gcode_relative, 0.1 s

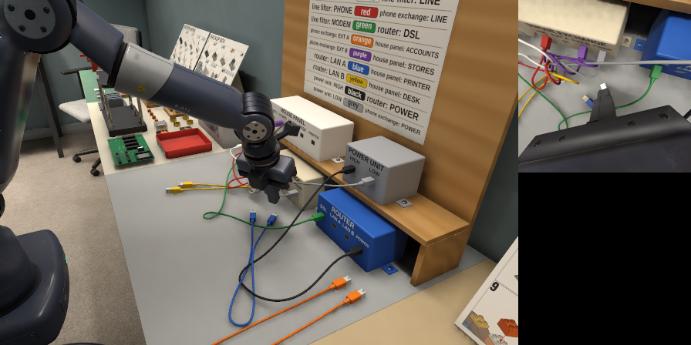R 616 -65 69, 31 20 -93, 55 -84 0, 0. Base. Camera 299 -643 486, 39 79 -48, 90 -44 1

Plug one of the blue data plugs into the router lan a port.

G91 G1 X-2.9 Y1.9 Z-1.6 A0.0 B0.0 C2.2 S0.3
